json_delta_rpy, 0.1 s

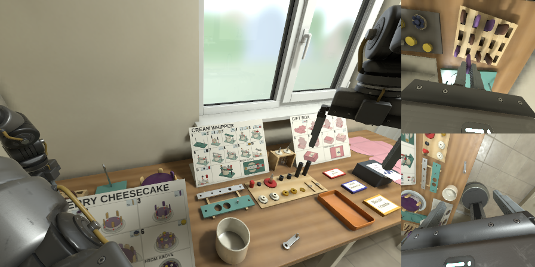R 527 1 1168, 0 0 -100, 0 -100 0, 110. L 85 743 879, 0 0 -100, 66 75 -1, 11. Base. Camera 120 59 1357, 67 57 -47, 64 -77 0

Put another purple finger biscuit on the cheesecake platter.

{"left": {"position": {"x": 17.7, "y": -5.6, "z": 7.8}, "rotation": {"roll": 0.1, "pitch": 0.0, "yaw": 1.1}, "grip": 0.09}}
